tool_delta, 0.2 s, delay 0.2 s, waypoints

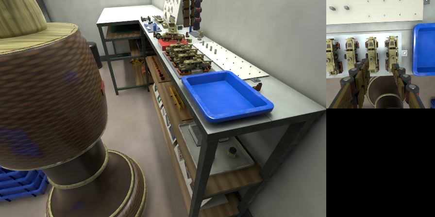R 95 107 587, 6 100 0, 22 -1 -97, 45. Base. Camera 1052, -2 62 78, 100 4 0

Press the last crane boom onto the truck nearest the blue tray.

R475474477501494500525 B501500500
